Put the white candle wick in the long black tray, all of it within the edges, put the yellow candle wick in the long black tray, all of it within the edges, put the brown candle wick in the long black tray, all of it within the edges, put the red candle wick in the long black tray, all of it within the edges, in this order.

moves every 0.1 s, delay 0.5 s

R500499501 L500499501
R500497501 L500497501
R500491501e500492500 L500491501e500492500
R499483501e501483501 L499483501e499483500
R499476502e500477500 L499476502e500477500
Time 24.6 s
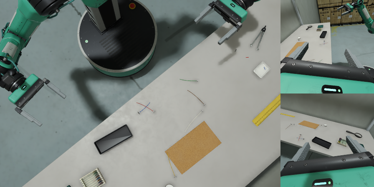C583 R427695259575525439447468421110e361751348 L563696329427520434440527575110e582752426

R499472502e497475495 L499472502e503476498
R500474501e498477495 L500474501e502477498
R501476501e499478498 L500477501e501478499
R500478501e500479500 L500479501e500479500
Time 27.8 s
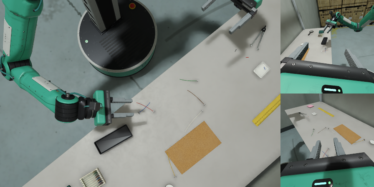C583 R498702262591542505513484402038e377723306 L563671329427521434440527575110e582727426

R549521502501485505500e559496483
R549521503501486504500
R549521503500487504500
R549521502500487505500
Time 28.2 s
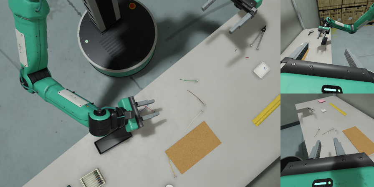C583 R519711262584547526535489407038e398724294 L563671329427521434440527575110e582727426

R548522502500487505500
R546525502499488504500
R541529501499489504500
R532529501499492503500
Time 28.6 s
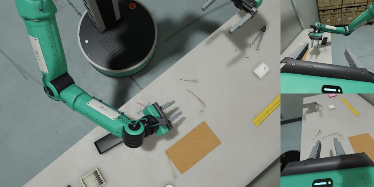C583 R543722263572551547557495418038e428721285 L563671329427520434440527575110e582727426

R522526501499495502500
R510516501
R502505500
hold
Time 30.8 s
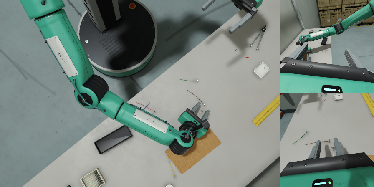C583 R569741265555557561575500434038e458703278 L563671330427520434440527575110e582727426

Re504480491
Re505482493
R499499501
hold
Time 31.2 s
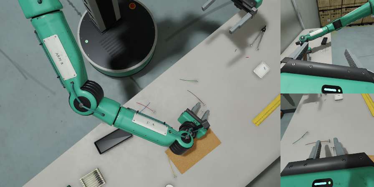C583 R569741265555557561575500433038e456695272 L563671330427520434440527575110e582727426

hold
hold
R499500501
R500502500
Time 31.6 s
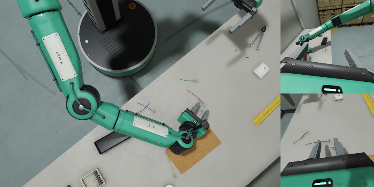C583 R569740265555557561575499433038e455686268 L563671330427520434440527575110e582727426

R501504500
R501505500500501501500
R501504501
R501504501500501500500
R501504500
R501504499
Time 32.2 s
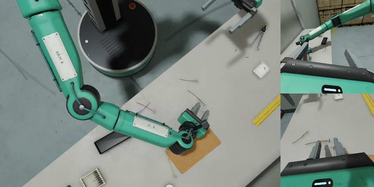C583 R569741264555557561575499434038e456686268 L563671330427520434440527575110e582727426

R501504500500501500500
R502504501
R502504500
R501504500
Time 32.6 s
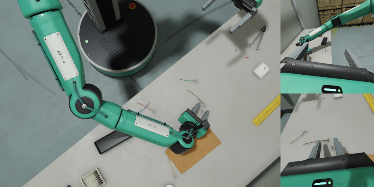C583 R570743264555557561574500433038e457687269 L563671330427520434440527575110e582727426

R501505500500501500500
R501505500
R501504500
R501504500500501500500
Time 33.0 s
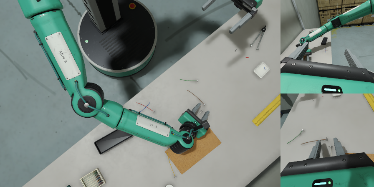C583 R571746264556557560573500432038e459688270 L563671330427520434440527575110e582727426

R501504500
R501504500
R499499501
R500499501
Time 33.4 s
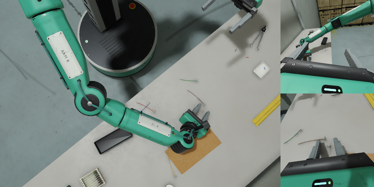C583 R572748264556557560573500431038e461689271 L563671330427520434440527575110e582727426

hold
R500499501
hold
hold
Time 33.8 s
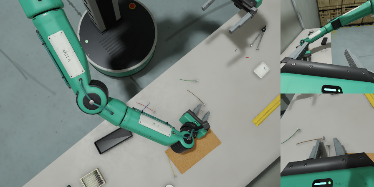C583 R572749263557557560572500431037e462690272 L563671330427520434440527575110e582727426

R500497501
R500496501500500500473
hold
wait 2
R498498501
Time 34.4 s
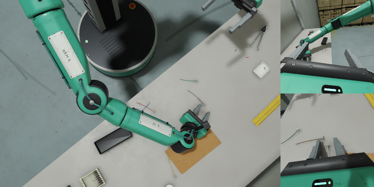C583 R573749263557557559572500431038e462690272 L563671330427520434440527575110e582727426

R499491501
R498482500
R492471499
R486467498
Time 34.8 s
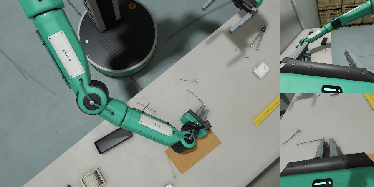C583 R573749263557557559572500431013e462689272 L563671330427520434440527575110e582727426

R488476498
R495491500500500500500
hold
hold
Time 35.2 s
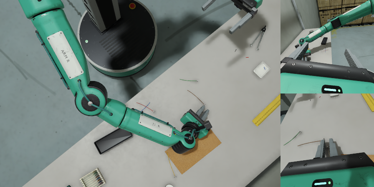C583 R573745263557557559572500431013e461688270 L563671330427520435440527575110e582727426

hold
hold
hold
R496497500
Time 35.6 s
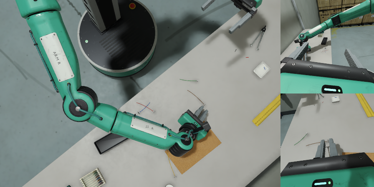C583 R569736262557557559572500431013e454684266 L563671330427520434440527575110e582727426

R485490497500501500500
R471482493500503500500
R458481490500505500500
R451485490500505500500
R449492489500505500500
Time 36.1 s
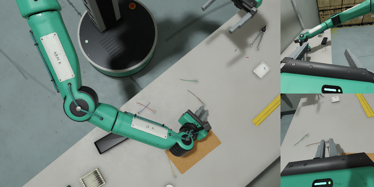C583 R569736262557557559572500431013e454684266 L563671330427520434440527575110e582727426

R449496489500505500500e450492495
R449499489500505501500e451494499
R449499489500505501500e452494502
R448500489500505500500e453494504
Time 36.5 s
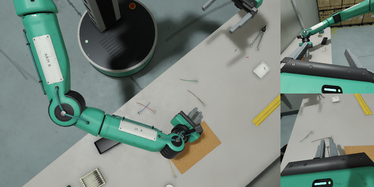C583 R559731260559558557569500428013e440681262 L563671330427520435440527575110e582727426

R449498488500505500500
R449499489500505501500
R449499489500505500500
R449499489500506500500
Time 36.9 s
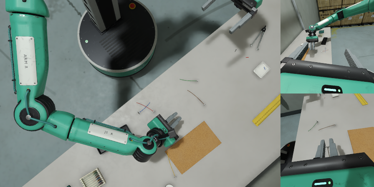C583 R535729254563559551562500422013e412678260 L563671330427520434440527575110e582727426

R449500489500506501500
R450500489500505501500
R451503490500504500500
R458506492500503500500
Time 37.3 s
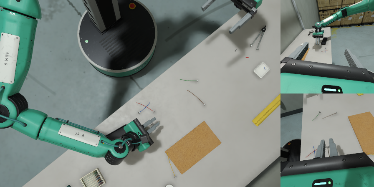C583 R516729249567559546557500418013e396675262 L563671329427520435440527575110e582728426

R468507493500503500500
R483505497
hold
hold
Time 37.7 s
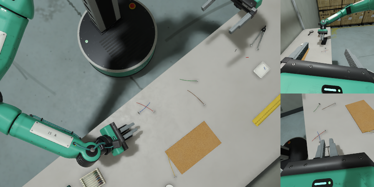C583 R494729244570559540549500413013e378671268 L563671329427520435440527575110e582727426

R501499501
R502500501
R514506500
R525513498e523511489
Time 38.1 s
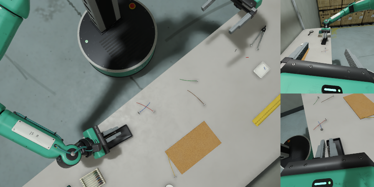C583 R480732240572559537546500411013e370668273 L562671329427521434440527575110e582727426

R523524498
R513530500
R504528502
R501519501
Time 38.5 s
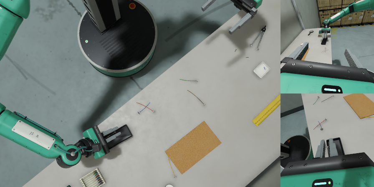C583 R481733240572559537546500411013e371670272 L562671329427521435440527575110e582727426

R500510501
hold
hold
hold
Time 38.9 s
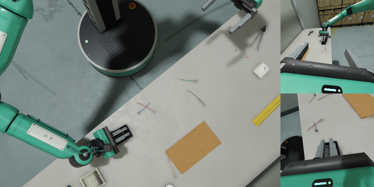C583 R489742240571559537546501411013e378674269 L563671329427520435440527575110e582727426

hold
hold
hold
R500498502
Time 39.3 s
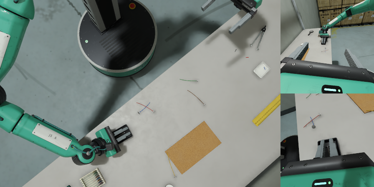C583 R489747240572559537546500411013e380677269 L563671329427520434440527575110e582727426

hold
hold
hold
R500499501500500500506
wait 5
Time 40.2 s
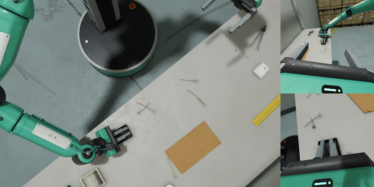C583 R489747240572559537546500411013e380677269 L563671329427520435440527575110e582727426

R500480501
R500461501
R500455501
R500462502
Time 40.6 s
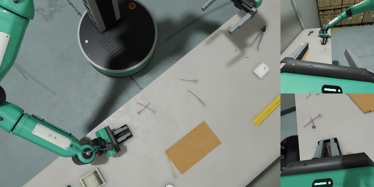C583 R489747240572559537546500411019e380677269 L563671329427520435440527575110e582727426

R501477501
hold
R500499501
hold
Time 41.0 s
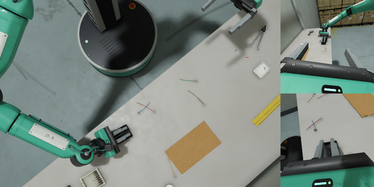C583 R489737240572559537546500411019e376672269 L563671329427520435440527575110e582727426

hold
R503498501500501499500
R509497498500503498500e507500496
R517496494501505496500e510501495
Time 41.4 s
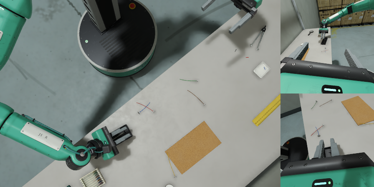C583 R489730240571559537546500411019e375670269 L563671329427520434440527575110e582727426

R526495490501508494500e513503494
R533494486501512492500e516506493
R540492481501515490500e520507492
R544490476501518490500e524508491
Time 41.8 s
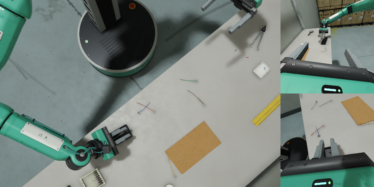C583 R489729240572559537545500411019e375670269 L563671329427520435440527575110e582727426

R547490471502521490500e527508491
R547491467503524490500e531509490
R545493464503526491500e533507490
R542495461503528493500e535506491
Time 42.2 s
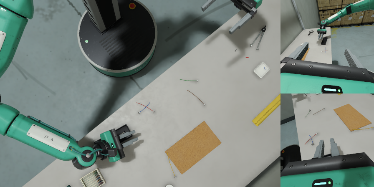C583 R500728235580552529535498406019e380671267 L563671329427521434440527575110e582727426

R537498460504529495500e537507492
R532502461505530496500
R525506464505531499500e540503493
R519510468505531501500e540501495
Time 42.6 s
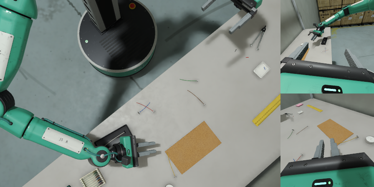C583 R521724221593537501502500400019e394674262 L563671329427521434440527575110e582727426

R512514473505529504500e541501496
R507514479505528506500e539500498
R502514485505526507500e537500499
R499514491505524508500e536498500
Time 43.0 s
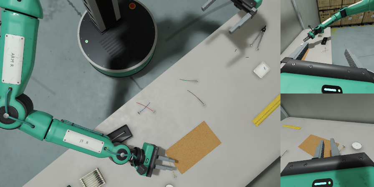C583 R537725204588532466461508408019e409676259 L563671329427521434440527575110e582727426

R496512495505522508500e533497501
R494511500504519508500e530497501
R493508502503516508500
R494506503503513507500
